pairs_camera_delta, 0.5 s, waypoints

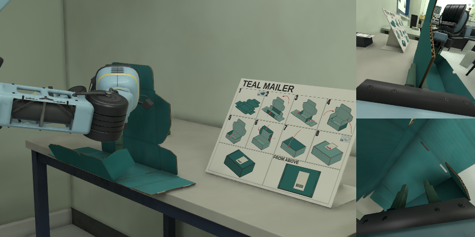R -171 75 1624, -3 91 42, 13 42 -90, 42. L -208 -8 1797, 65 29 -70, -75 16 -64, 3. Base. Camera 1235, -1 -98 -18

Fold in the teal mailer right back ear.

R: position x=+110 y=-1 z=-69 rotation rx=+22.4 ry=-5.5 rz=+3.4 grip=-41 | L: position x=+1 y=+15 z=+1 rotation rx=-0.7 ry=-0.2 rz=+1.4 grip=-3 | base forward=+0 left=+0 turn_left=+0.0
